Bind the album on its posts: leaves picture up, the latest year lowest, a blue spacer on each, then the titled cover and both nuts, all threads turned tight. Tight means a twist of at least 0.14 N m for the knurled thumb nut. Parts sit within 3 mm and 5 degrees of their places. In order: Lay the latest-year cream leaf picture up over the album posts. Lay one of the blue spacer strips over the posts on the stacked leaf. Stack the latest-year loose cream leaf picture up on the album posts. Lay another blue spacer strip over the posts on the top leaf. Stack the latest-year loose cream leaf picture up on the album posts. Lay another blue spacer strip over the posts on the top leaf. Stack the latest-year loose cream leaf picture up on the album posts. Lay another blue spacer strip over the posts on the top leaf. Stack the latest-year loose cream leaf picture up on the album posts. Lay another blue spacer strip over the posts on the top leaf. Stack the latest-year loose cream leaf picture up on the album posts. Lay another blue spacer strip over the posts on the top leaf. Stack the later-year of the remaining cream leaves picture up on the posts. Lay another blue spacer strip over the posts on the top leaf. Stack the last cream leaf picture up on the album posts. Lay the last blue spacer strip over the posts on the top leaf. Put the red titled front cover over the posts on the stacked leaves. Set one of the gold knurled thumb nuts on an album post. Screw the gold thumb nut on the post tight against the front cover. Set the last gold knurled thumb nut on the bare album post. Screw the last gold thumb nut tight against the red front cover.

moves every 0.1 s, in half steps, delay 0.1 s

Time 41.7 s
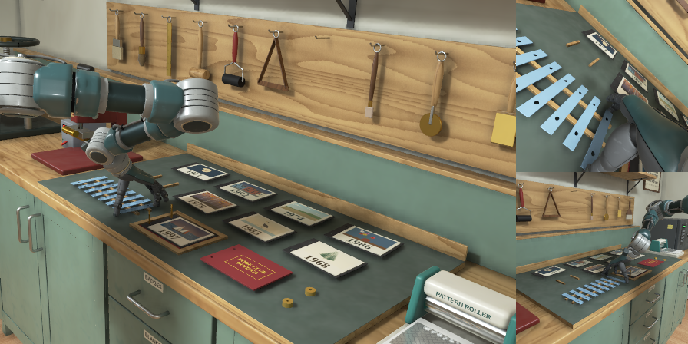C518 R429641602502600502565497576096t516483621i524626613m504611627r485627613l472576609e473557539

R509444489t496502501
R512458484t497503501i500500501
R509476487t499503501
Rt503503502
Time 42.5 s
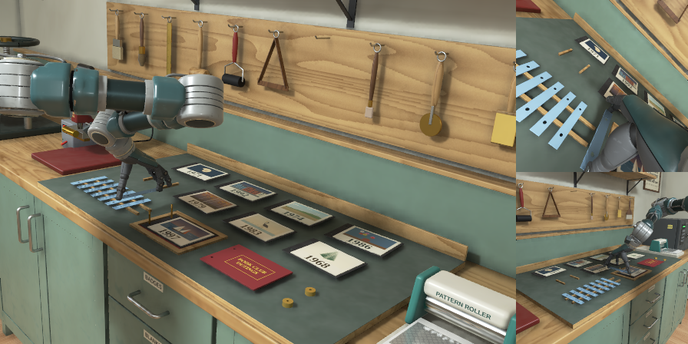C518 R431629600502600501565498576096t516483621i524625614m504610627r485627613l472576609e475553531

R522468481502500501500
R547468461505500503500
R568484447506500505500
R569496445506500505500
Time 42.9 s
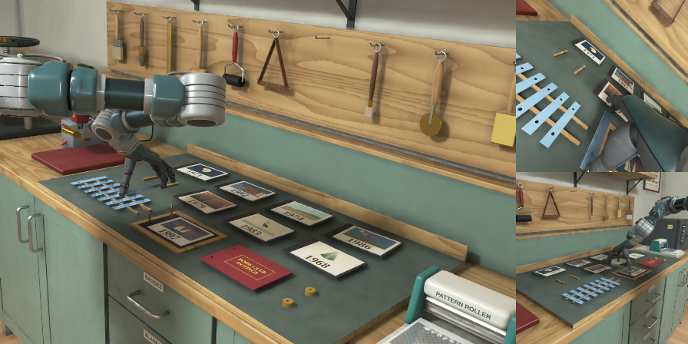C518 R436625597501600503565498576096t516483621i524625614m504610627r485627613l472576609e477550522

R556502455505500503500
R535504471502500501500e499492438
R520506482e498496463
R510508493e499498484
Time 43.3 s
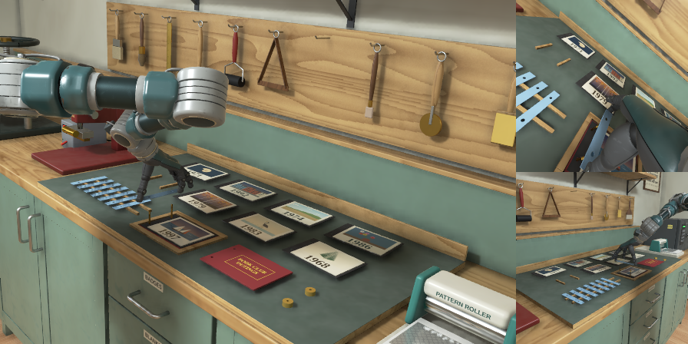C518 R449625587498600506565497576096t516483621i524625614m504610627r485627613l472576609e478546502

R503508497
R499504498
hold
hold
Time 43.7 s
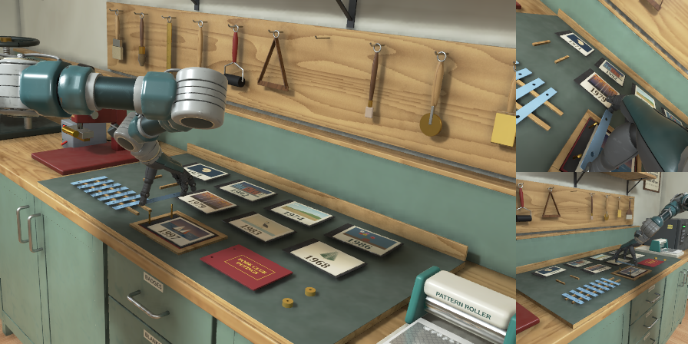C518 R450626586498600506565497576096t516483621i524625614m504610627r485627613l472576609e478546502

R490510501
R485522504
R483526505
R488522503
R494516500500498500500
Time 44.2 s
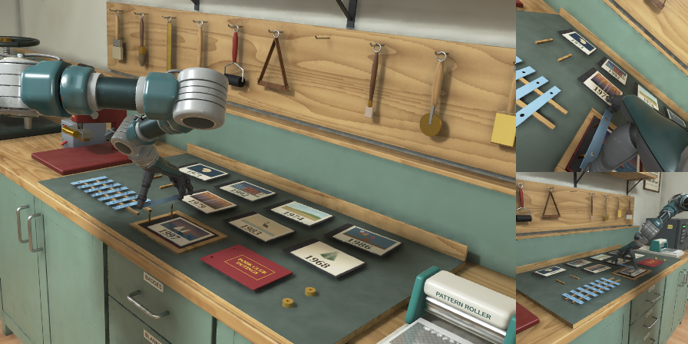C518 R447630587498600506565497576096t516483621i524625614m504610627r485627613l472576609e478547507

R499510498
R501506498
R501506498
R499506498
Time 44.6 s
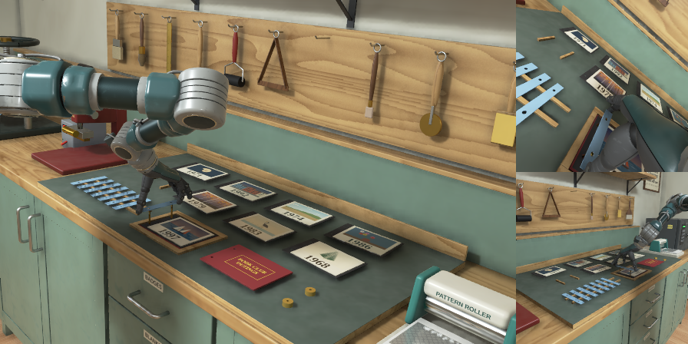C518 R448632587498600506565497576096t516483621i524625614m504610627r485627613l472576609e478547507

R498508499
R498518499
R498530499
R499534498
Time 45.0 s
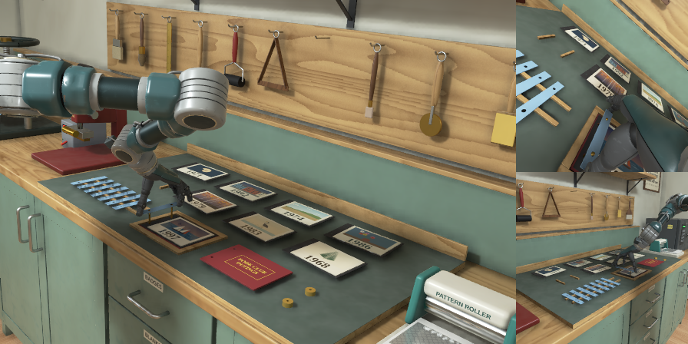C518 R448635587498600506565497576096t516483621i524625614m504610627r485627613l472576609e478547509

R498530499
R498520499
R498506499
Rt499503501i500502498
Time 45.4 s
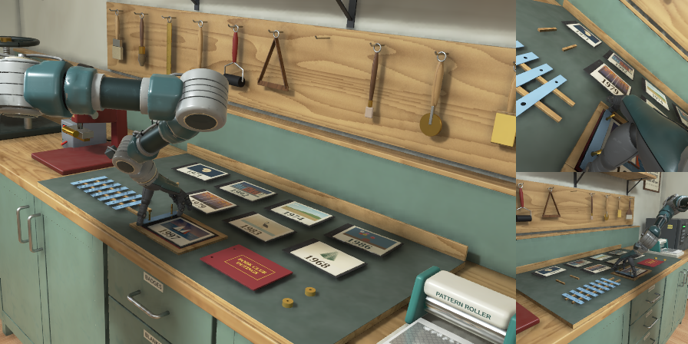C518 R448640587499600506565496576096t516483621i524625614m504610627r485627613l472576609e478548512

Rt498503501
Rt497500500m500506498
Rt497501500i500502498
Rm500506498
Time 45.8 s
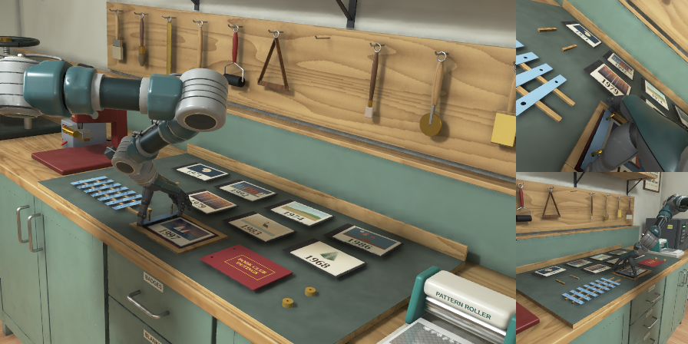C518 R448641587499600506565496576096t514484621i523623615m504613626r485627613l472576609e478548512

Rt501500500i500502499m500506498
Rt502499500m500506498
Rt503500500
Rt501500500i500502498
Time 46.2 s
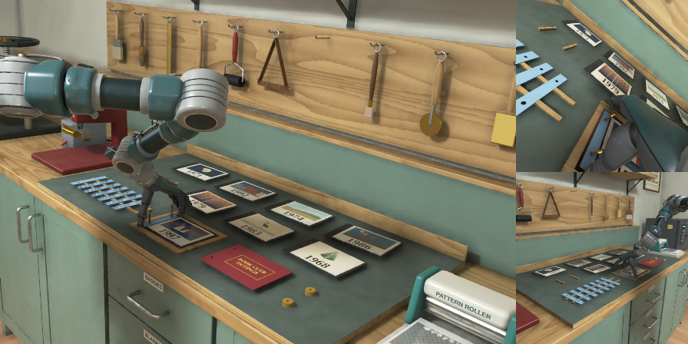C518 R448641587498600506565497576096t514483621i523624615m504621623r485627613l472576609e478548512

Ri500502498m500501500
Rm500501500
Ri500502498m500504498
Rm500504498
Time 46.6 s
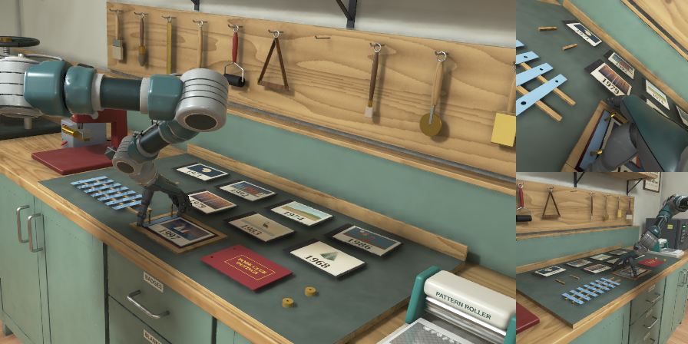C518 R448641587498600506565497576096t515483621i523623616m504623623r485627613l472576609e478548512

Ri500502498
hold
R498496499i501505496
R497480497
R498460499
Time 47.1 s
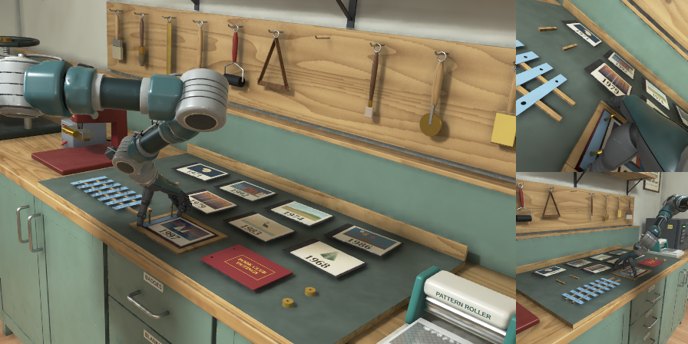C518 R448640587498600506565497576096t515483621i523622616m504626621r485627613l472576609e478548512

R507440509m500500499
R521434523
R548454557
R573482587
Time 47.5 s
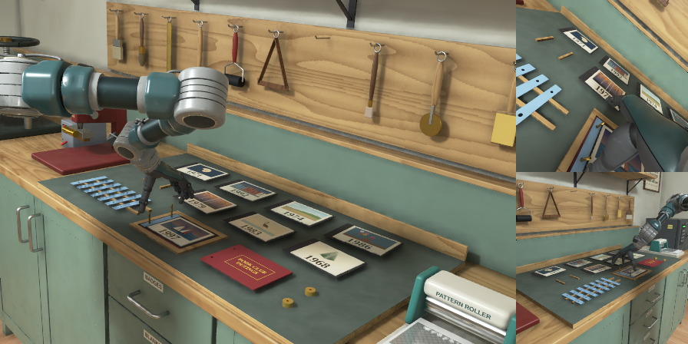C518 R450629590498600506565497576096t515483621i524623615m504626620r485627613l472576609e478546507

R589500607498498501500
R592502611
R592500611501498498500
R592500609501498498500
